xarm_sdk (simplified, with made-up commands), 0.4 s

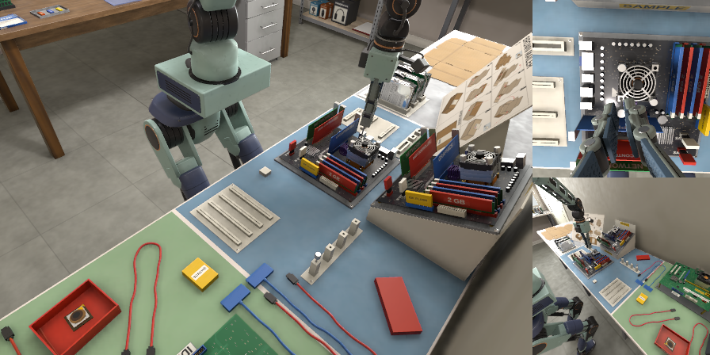R 457 134 136, 1 0 -100, 30 -95 0, 10. Base. Camera 771 -612 630, -47 55 -69, 73 68 5
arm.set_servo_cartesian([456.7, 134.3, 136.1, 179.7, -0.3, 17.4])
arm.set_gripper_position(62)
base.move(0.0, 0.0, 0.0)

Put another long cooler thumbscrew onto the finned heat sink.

arm.set_servo_cartesian([456.9, 134.7, 118.5, 179.7, -0.3, 17.4])
arm.set_gripper_position(1)
base.move(0.0, 0.2, 0.0)
